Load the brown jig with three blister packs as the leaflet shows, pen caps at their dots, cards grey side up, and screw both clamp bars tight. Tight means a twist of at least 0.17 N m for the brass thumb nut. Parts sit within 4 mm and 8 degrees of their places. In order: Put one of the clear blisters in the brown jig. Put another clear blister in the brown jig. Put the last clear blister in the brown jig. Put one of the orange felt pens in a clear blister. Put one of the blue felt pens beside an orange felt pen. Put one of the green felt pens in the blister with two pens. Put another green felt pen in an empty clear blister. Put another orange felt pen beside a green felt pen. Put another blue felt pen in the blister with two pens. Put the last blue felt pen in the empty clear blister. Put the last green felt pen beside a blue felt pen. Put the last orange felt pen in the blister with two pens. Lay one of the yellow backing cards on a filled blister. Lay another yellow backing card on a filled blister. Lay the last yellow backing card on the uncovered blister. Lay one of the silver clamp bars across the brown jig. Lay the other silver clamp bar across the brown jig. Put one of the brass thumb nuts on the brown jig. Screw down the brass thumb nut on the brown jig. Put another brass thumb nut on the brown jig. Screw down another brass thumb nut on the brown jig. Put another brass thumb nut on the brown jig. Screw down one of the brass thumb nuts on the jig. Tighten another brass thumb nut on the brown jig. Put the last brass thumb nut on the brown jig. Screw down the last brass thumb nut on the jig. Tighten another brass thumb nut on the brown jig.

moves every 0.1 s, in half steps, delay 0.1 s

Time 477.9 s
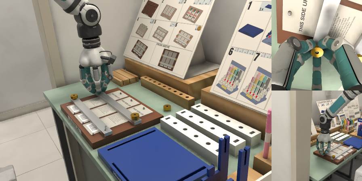C523 R459586466500600499403500523022t500483647i517494647m513514648r488517647l482495647e396453427

R500498498500606498500t500511492i484507490m485487488r511481488l518506490
R500498498500606500500i485509490r509483489l518504490
R500498498502606500500t500510494i487512491m485490490r507483490l518500490
R500496498500608500500i488514491m483492491r505482491l518497491
R500496498500608500500i489516491m481493490r503481491l518496491
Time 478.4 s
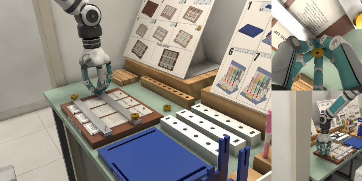C523 R459586466500600499464501593019t500484645i514490646m515511646r493517646l483499646e396454427

R500496500500608500500i489516491l518496491
R500496500500608500500
R502496500500606500500i489517491m482492490l519496491
R502496500500606498500
R502496500502608498500
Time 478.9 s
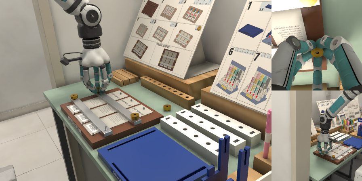C523 R458586465499600499558501581018t500484645i514491646m513512646r491516646l483497646e396454427

R502496500502608500500t500509495i489518491m481493490r504481490
R504496499500608500500t501510495i489515492m479494490r502480490l516503491
R504496497500608500500
R503498495500608498500t501510495i489511492m479496491r500479490
R501498494500610500500t501511494m483495491r499478490l520499489
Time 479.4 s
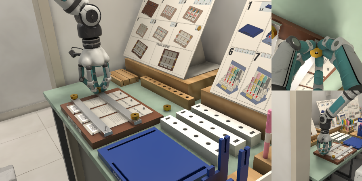C523 R458586466499600500600501497018t500483646i516497646m511512645r494517646l482495647e396453426

R499498496500610500500t501512493i488503493m486494492r497480491l520500489
R499498496500608498500
R497498496500608498500
R498498498502610498500t501514493i487505493r498482492l521497489
R500498500500610500500t501514493i485508491m492491494
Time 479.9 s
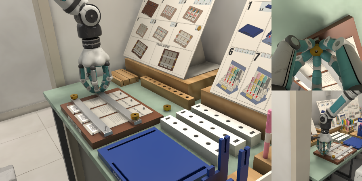C523 R459586465500600500553500415018t500481647i517496647m506515645r491513646l483496647e395453426

R500498498500608500500
R502498500500580498500i484507490m495490494r503488493l519496491
R502498500500538500500i484509490m495490494l519493491
R504498499502512500500t501514492i484512490m494490494r502486494l518490492
Rr501486494l518488492
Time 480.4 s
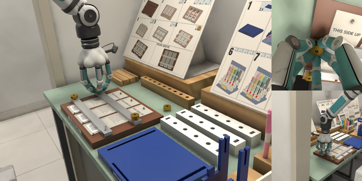C523 R458586465500600500481500402018t500481647i517493647m507515645r491512645l484501646e395453426

Ri484511490m494490494r502488494l518491492
R504500501t500507497i492506496m497495497r501494497l508498497
Rt500501500i499500500m499500500r500500499l500501500
Rt500499500i501500500m500501500r499500500l500499500
Rr499500500l500498500
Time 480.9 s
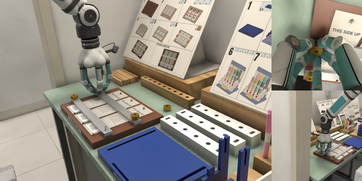C523 R458586465501600501480501402020t500480648i517492647m507515645r491515646l482503646e395453426

Rt500499500i502500500m501500500l500497500
Rt500498500i502500500m502501500r499500500
Rt500496500i504499500m503503500r497502499l498495499
Rt500497500r497502499l498495499
Rm501502500l498495499
R500498498
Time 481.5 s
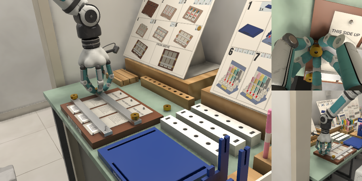C523 R459586466501600501479501402027t500476647i520491647m509518645r488517645l479499646e395453426

R499486496500496500500m500499500l500501500
R501470496500492500500i501500500l500500501
R520464488500470500500t500501500i501501500m502500501r500500501l500498501
R546470474500438500500t500501499m503500501r500501501l500497501
R566480466500418500500m503501501l500497500
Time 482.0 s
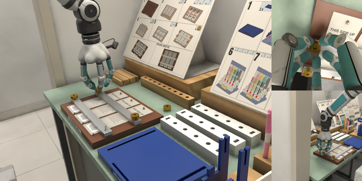C523 R460581465501600501489501401028t500476648i522491647m510518646r487517645l478497646e394452424

R574490460500412500500i500501499l500498500
R574496460500412500500
R575498460500410500500l500499500
R577498460500408498500m501500500
R577498460500408498500
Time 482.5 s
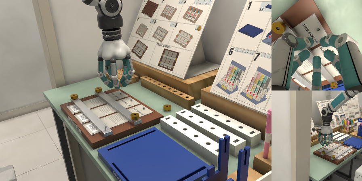C523 R480578455500600501564501423030t500477647i522493646m513519646r487518646l479494646e403456423

R575498460500408500500
R575498460500408500500
R577498460500408498500
R577500460500408498500
R577502460500406500500
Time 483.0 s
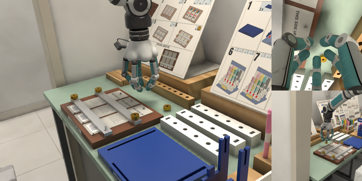C523 R501578444499600501600501497030t500477647i522493646m514519646r487518646l479493646e416464421

R574506460500412500500
R553518471500444498500
R527528484
R507520496
R500506500
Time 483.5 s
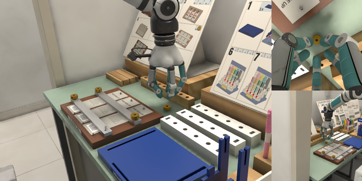C523 R517582436499600500584501554030t500477647i522493646m514519646r487518646l479493646e428474418

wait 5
R498498500
hold
hold
hold
R496520499
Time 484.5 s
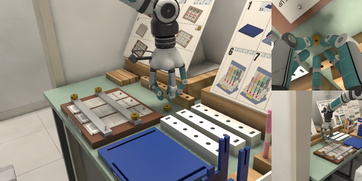C523 R517583436499600500584501554030t500477647i522493646m514519646r487518646l479493646e428475419

R493538497
R495542497
R498530498
R498522498
R498512500
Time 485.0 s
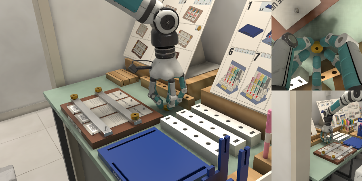C523 R516591436499600500584501554030t500477647i522493646m514519646r487518646l479493646e430477419

R498506500
R498504500
hold
hold
hold
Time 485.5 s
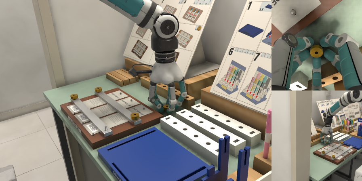C523 R516594436499600500584501554030t500477647i522493646m514519646r487518646l479493646e431478419

Rt500503500i497501500m498498500r501498500l503501500
Rt500505500i496501500m497496500r502497500l504501500
Rt500505500l504501500
Rt500505500i496502500m497496500r502497500l505501500
Rt500505500i496502500m500499500r502497500l501500500
Rt500500499i496502500r500501500
Rt500502499i499500500m498498499r501499500l503501499
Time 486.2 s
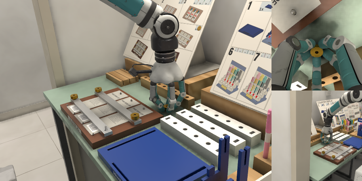C523 R516594436499600500584501554022t500482647i518494647m511516647r489516647l482494647e431478419

Rt500505497i495501497m495493496r504495497l508503497
Rt500509496i491503494m492490494r507490494l512504494
Rt500508497i492502495m493491495r506492495l510503495
Rt500507497
Ri492502496r505492495l509504495
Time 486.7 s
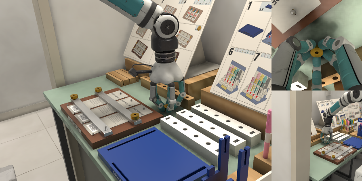C523 R516594436499600500584501554020t500483647i516495646m511515647r489515646l483494647e431478419

Rt500507496m493491495l510504495
hold
Rm493491494r506492495
R498494498t500508496i491502495r506491495l510505494
R498486498l511505494
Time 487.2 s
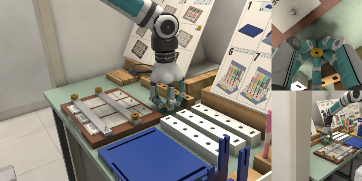C523 R516594436499600500584501554020t500483647i516495646m511515647r489515646l483494647e431478419

R500474498
R500462498m492490494r507491494
R493448493500478500500i490502495
R478436482500440502500r507490494
R460444465500414500500t500509496m491489493l512506493
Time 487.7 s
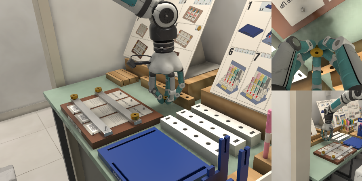C523 R515585435499600500577501563019t500483647i516495646m511515647r489515646l483494647e428475419

R443470451500404500500
R431492443500402500500
R431498441500404502500
R433498440500406502500
R433498442500406500500
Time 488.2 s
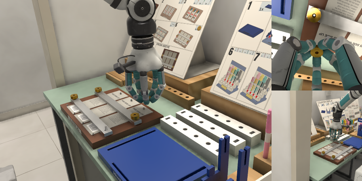C523 R499579422499600500500500600019t500483647i516495646m511515647r489515646l483495647e415462413

R431496443500406500500
R431496443498406500500
R433498442498406500500
R433504444500406500500
R433514444500408502500
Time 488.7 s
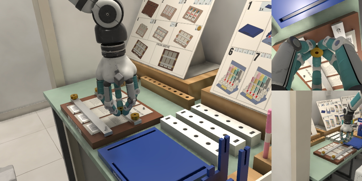C523 R481579407501600499424501565019t500484647i516495646m511515647r489515646l483495647e402454407

R448516456500428500500
R473510477500464500500
R493502495498490500500
R500498500
hold
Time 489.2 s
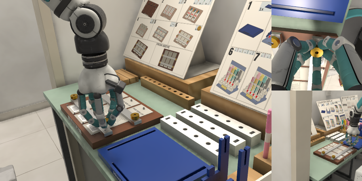C523 R472582399501600499404501528019t500484647i516495646m511515647r489515646l483495647e396451404

R500498498
R502502498
R504504497
R502508498
R500508498t500509495m490490493r507489493
hold
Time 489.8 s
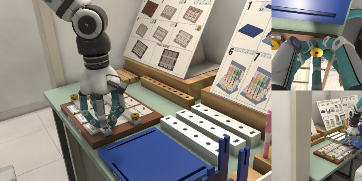C523 R473583399501600499404501528019t500484647i516495646m511515647r489515646l483495647e398452404

hold
R498498498
R498492498
hold
hold
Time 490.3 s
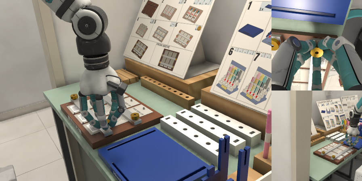C523 R473583399500600499404501528019t500484647i516495646m511515647r489515646l483495647e397452404

R498498500
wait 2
R498498500
R496500501
hold
R498502500
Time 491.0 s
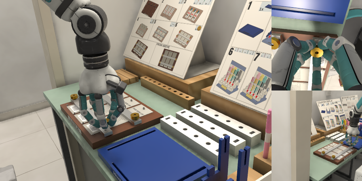C523 R472582399500600499404501528019t500484647i516495646m511515647r489515646l483495647e397451404

R500504500
R500506500
hold
hold
hold
R498504498
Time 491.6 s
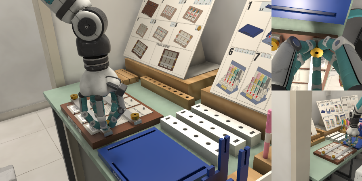C523 R473584399500600499404501528019t500484647i516495646m511515647r489515646l483495647e398452404

R498508498
R498506500
hold
hold
R500498500500510500500
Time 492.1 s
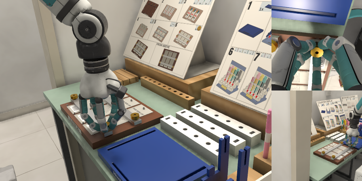C523 R473585399500600499404501528019t500484647i516495646m511515647r489515646l484494647e399452404

R500498500500526500500
R498498500500558500500
R498498500500586500500
R498498500500602500500
R500498500500608500500
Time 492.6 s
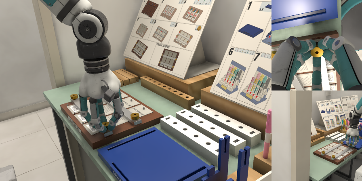C523 R472585399500600499422501563019t500483647i516495646m511515647r490515646l484495646e399452404

R500498500500608500500
R500498500500608498500
R500498500500610498500
R500498500500610500500
R500498500500608500500
